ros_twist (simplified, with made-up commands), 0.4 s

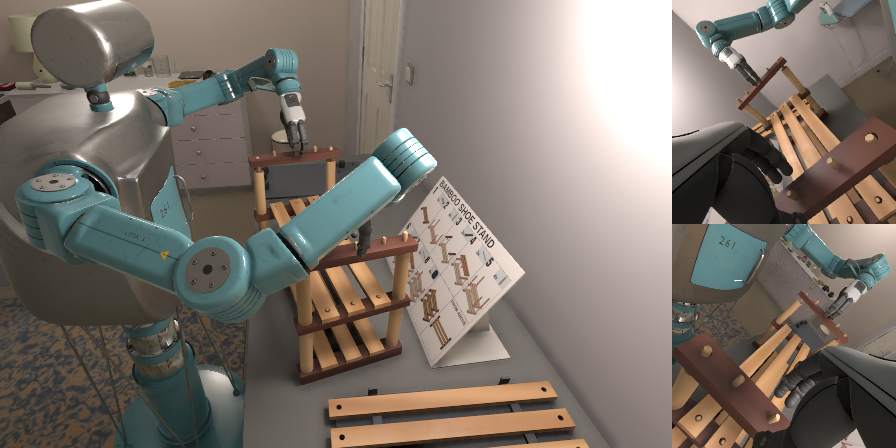R 513 -229 353, 1 0 -100, -27 96 0, 41, tips 18 18 125, 22 75 126, 4 74 125. L 419 198 361, 1 -1 -100, -30 95 -1, 41, tips 10 -19 123, 20 -73 125, 2 -76 126. Base. Camera 401 -790 767, 11 83 -55, 99 -13 0

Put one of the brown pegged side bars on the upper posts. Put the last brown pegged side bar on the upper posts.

right_twist: {linear: {x: -0.006, y: -0.004, z: 0.001}, angular: {x: -0.01, y: 0.01, z: -0.07}}
right_gripper: {position: 0.040}
right_thumb: {thumb_x: -0.008, thumb_y: 0.004, thumb_z: 0.000}
right_index: {index_x: -0.003, index_y: -0.002, index_z: 0.000}
right_middle: {middle_x: 0.000, middle_y: 0.000, middle_z: 0.000}
left_twist: {linear: {x: 0.008, y: 0.002, z: 0.004}, angular: {x: 0.03, y: 0.04, z: -0.19}}
left_gripper: {position: 0.040}
left_thumb: {thumb_x: 0.010, thumb_y: -0.002, thumb_z: 0.003}
left_index: {index_x: 0.003, index_y: 0.001, index_z: 0.000}
left_middle: {middle_x: 0.002, middle_y: 0.001, middle_z: 0.000}
cmd_vel: {linear: {x: 0.000, y: 0.000}, angular: {z: 0.000}}
